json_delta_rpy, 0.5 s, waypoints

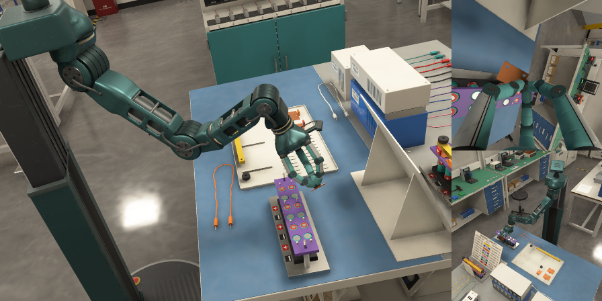R 548 -377 171, 16 -66 -73, -40 -72 56, 3, tips 0 -13 152, 7 4 151, -7 4 151. Base. Camera 202 -1139 880, 15 81 -57, 94 -29 -18

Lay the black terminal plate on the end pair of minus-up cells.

{"arm": {"position": {"x": -55.4, "y": -39.6, "z": -9.2}, "rotation": {"roll": 15.8, "pitch": -3.6, "yaw": -31.0}, "grip": 0.00, "thumb": {"thumb_x": 0.0, "thumb_y": 13.0, "thumb_z": -6.0}, "index": {"index_x": -12.0, "index_y": -7.0, "index_z": -8.0}, "middle": {"middle_x": 13.0, "middle_y": -7.0, "middle_z": -8.0}}}
